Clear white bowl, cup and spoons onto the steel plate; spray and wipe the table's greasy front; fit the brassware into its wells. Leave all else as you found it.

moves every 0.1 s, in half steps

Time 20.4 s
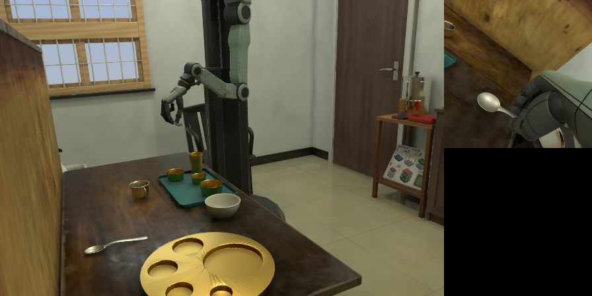C514 R439571655501600499409501459006t519544648i531568650m508570649r487550572e521549726

R412498559500510502500
R412498559500512502500
R411496557500512502500
R411496557500510502500
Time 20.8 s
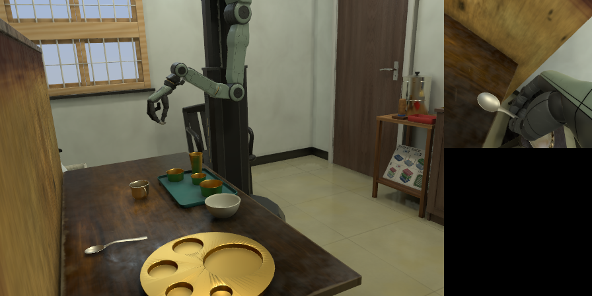C514 R419571668501600499406501467006t519544648i531568650m508570649r487550572e513548723

R409498558503510503500
R412498559503510503500
R412496559500510502500
R411496557500512502500
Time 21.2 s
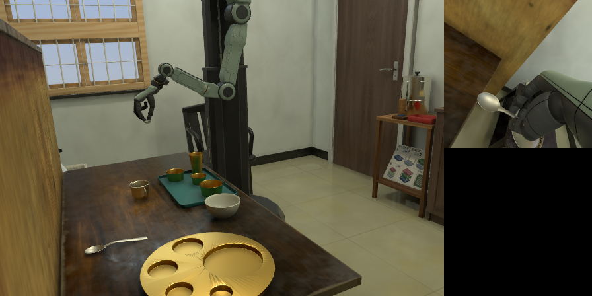C514 R399571682500600500404500474006t519544648i531568650m508570649r487550572e501546721

R411496557500512502500
R411496557500510502500
R411496557500510502500
R412498559500512502500
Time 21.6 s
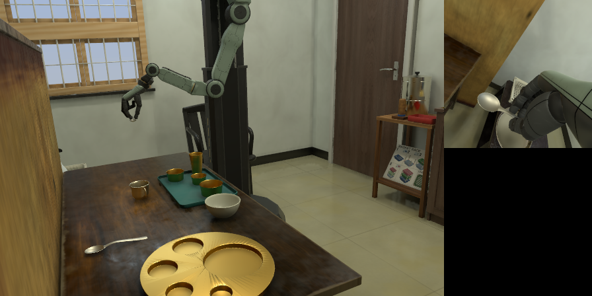C514 R379570695501600499402500482006t519544648i531568650m508570649r487550572e487542721

R412498559500512502500
R411496557500510502500
R411496557500510502500
R411496557500510502500
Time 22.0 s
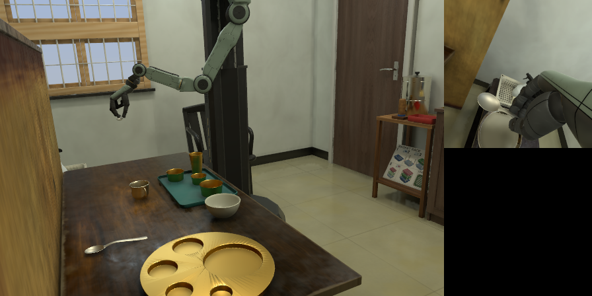C514 R359570708501600499401501490006t519544648i531568650m508570649r487550572e471534724

R411496557500510502500
R413496557500512502500
R420496551501510504500
R430496542501508504500
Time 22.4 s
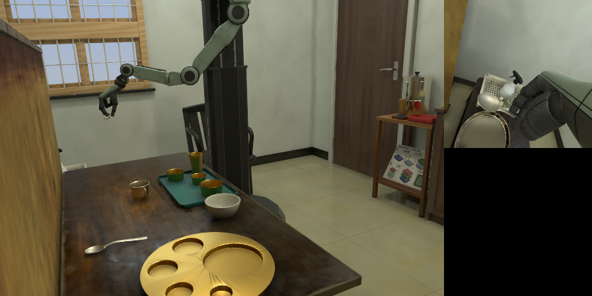C514 R340569721501600499400501497006t519544648i531568650m508570649r487550572e455522728

R450498531500506502500
R467498518500504502500
R485498508
hold
